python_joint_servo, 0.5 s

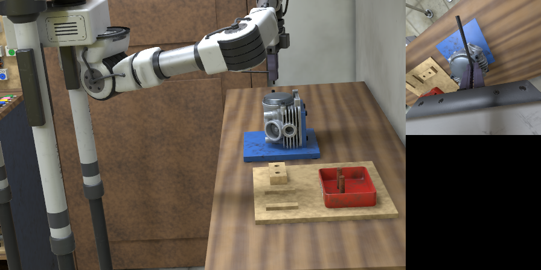R joints 25 100 -77 107 104 -100 -79, 641 229 198, 0 0 -100, 28 96 0, 4. Torso joints 651. Base. Camera 628 -1573 657, -10 94 -32, 99 8 -8
arm.servo_j([0.440, 1.752, -1.338, 1.876, 1.817, -1.738, -1.378])
arm.gripper.move(0.004)
torso.move(0.651)
base.move(0.000, 0.000, 0.000)

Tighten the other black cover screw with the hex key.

arm.servo_j([0.409, 1.750, -1.341, 1.864, 1.812, -1.736, -1.881])
arm.gripper.move(0.000)
